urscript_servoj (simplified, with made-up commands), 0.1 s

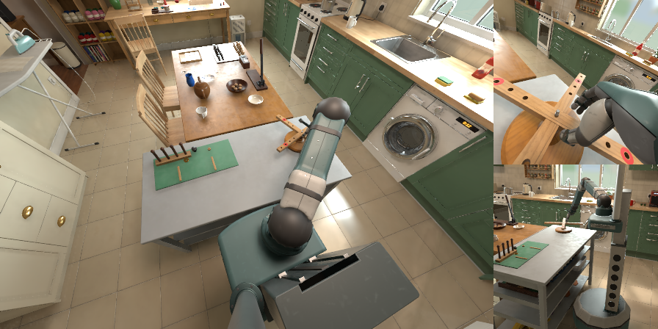R joints 48 62 81 -6 31, 552 -499 124, 33 9 -94, 31 -95 2, 45, tips 15 17 124, 21 77 126, 4 77 125. Torso joints 729. Base. Head -22 57. Camera 5 146 907, 50 -21 -84, -38 -93 0
servoj([0.8352, 1.0900, 1.4166, -0.1031, 0.5388])
rq_move(134)
set_thumb([0.015, 0.017, 0.124])
set_index([0.021, 0.077, 0.126])
set_middle([0.004, 0.077, 0.125])
set_torso([0.729])
set_base([0.000, 0.000, 0.0000])
set_head([-0.3894, 0.9954])

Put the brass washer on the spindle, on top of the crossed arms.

servoj([0.8359, 1.0831, 1.4182, -0.0966, 0.5380])
set_thumb([0.015, 0.016, 0.124])
set_base([0.000, 0.000, -0.0001])
set_head([-0.3872, 0.9952])
